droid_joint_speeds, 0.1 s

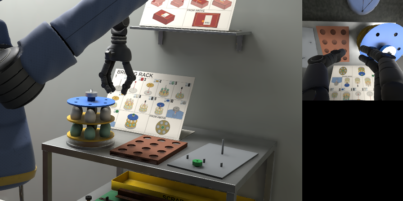R joints 129 12 -106 113 -66 31 78, 595 109 1049, 1 2 -100, -42 91 2, 40, tips 0 -32 176, 15 30 178, -15 30 178. Torso joints 564. Base. Camera -305 -1405 1358, 56 80 -20, 82 -57 4

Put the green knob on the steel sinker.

[-0.02, 0.23, -0.25, 0.08, 0.04, -0.10, -0.95, 0.72, 0.000, 0.000, 0.000, 0.000, 0.000, 0.000, 0.000, 0.000, 0.000, -0.002, 0.000, 0.000, 0.00]
